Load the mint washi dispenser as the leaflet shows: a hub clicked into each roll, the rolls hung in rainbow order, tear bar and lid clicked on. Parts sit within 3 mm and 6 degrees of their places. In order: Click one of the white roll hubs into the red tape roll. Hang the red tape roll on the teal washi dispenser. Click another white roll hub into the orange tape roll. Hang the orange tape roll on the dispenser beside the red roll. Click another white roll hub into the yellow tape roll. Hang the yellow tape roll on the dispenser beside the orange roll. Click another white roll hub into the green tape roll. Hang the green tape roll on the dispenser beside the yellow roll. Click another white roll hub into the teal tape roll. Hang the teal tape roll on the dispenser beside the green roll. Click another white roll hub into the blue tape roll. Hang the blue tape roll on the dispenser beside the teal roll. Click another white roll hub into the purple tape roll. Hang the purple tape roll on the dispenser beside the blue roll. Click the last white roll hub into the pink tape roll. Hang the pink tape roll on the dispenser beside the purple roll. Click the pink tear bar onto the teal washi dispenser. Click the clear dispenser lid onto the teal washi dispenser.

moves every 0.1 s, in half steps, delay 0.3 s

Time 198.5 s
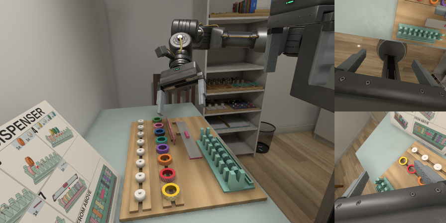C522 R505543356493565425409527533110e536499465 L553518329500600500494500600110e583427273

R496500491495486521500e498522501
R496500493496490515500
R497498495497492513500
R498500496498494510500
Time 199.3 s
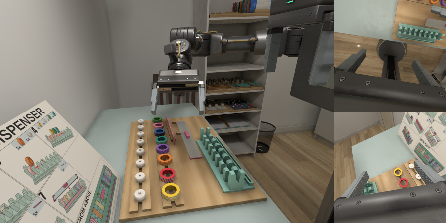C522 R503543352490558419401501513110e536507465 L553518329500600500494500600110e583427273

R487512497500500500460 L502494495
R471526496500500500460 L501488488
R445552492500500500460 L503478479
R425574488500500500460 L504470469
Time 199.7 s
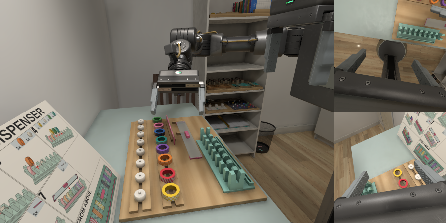C522 R503543352489557419401500513110e536507465 L553518329500600500494500600110e583427273

R415592487500500500462 L504462460
R416598488 L504456455
R433594491 L506458459e533498468
R453584495 L507464465e521504470
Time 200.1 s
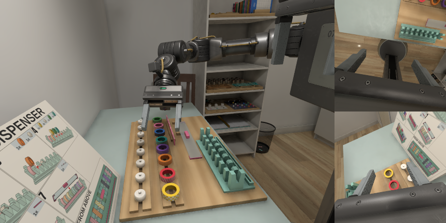C522 R490556350490557419401500513069e534513459 L554513323500600500494500600110e587426269

R471562496 L504476476
R486538498 L502486486
R496520502 L502492495
hold
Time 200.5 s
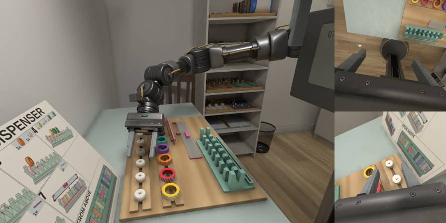C522 R477575348490557419401500512052e531522447 L555504315500600500494500600110e594425262

hold
hold
R499510498500500500464
R500520500
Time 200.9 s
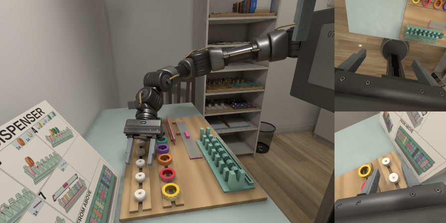C522 R476578348490557419401500513052e531524445 L555503314500600500494500600110e595425261

R500530500
R500532500
R502528499
R500520500
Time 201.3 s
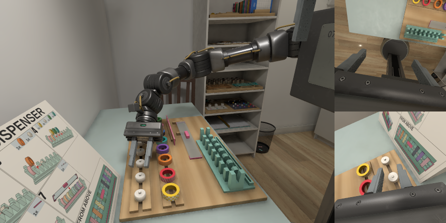C522 R476581348489557419401500513025e531526444 L555503314500600500494500600110e595425261

R502512499
R502506499
hold
R500502500500500500484
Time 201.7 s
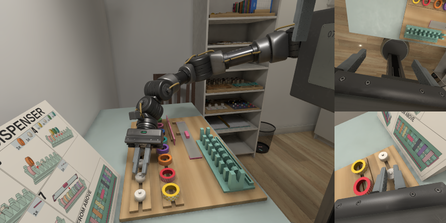C522 R476587348490557419401500513016e532529443 L555503314500600500494500600110e595425261

hold
hold
hold
hold
hold
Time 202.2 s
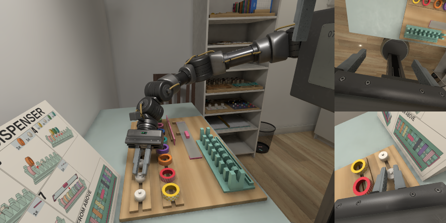C522 R476587348490557418401500513009e532529443 L555503314500600500494500600110e595425261

R501500502
R504488503
R513472507
R540458518
R568458533 L503500501
R580474538
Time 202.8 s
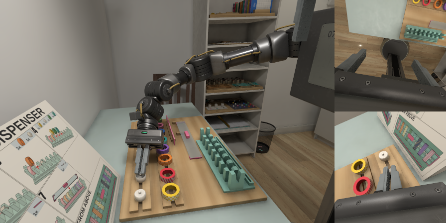C522 R476586348489557419401500513006e532529443 L555503314500600500494500600110e595425261

R575492534
R555504524
R533508512
R515506504
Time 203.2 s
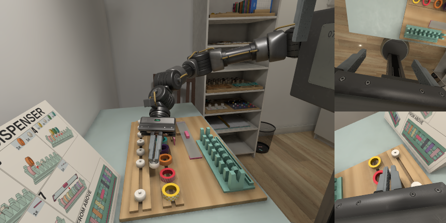C522 R488579354489557419401499513006e536527458 L556503314500600500494500600110e595425261

R504502503
hold
hold
R498500483
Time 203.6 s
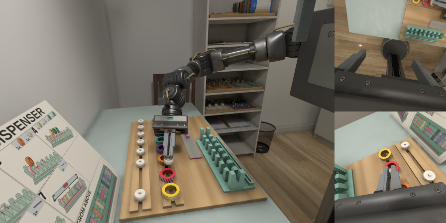C522 R497580357489557419401500513006e539528465 L555503314500600500494500600110e595425261

R496500466
R495502462
R496506469
R497510481
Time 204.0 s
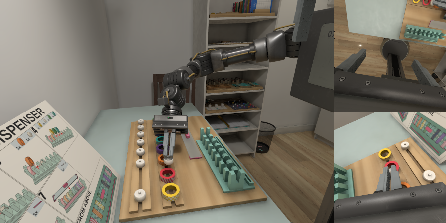C522 R496580356490557418401500513006e538529464 L556503314500600500494500600110e595425261

R499514494
R502518499
R502520499
R500524500
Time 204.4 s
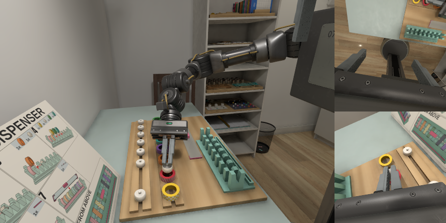C522 R496581350490557419401500513006e536530458 L555503314500600500494500600110e595425261

R500526500
R500524500
R500522500
R500524500
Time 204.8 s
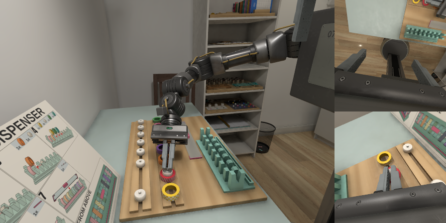C522 R496585350490557419401500513006e537532458 L555503314500600500494500600110e595425261

hold
hold
R500510500
R500498500505500497540
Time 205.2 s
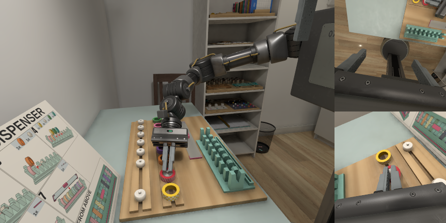C522 R496587350489555417401499513006e537534457 L556503314500600500494500600110e595425261

R500496500504500498540
R500496500503500501540
R500496500501500502540
R502496499500500500532
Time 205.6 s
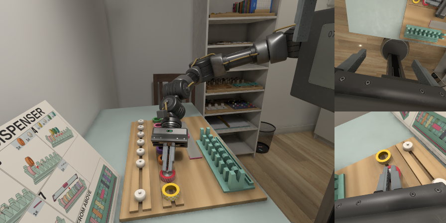C522 R496587350490557418401500513006e537533457 L556503314500600500494500600110e595425261

hold
R500500500
hold
R501502502
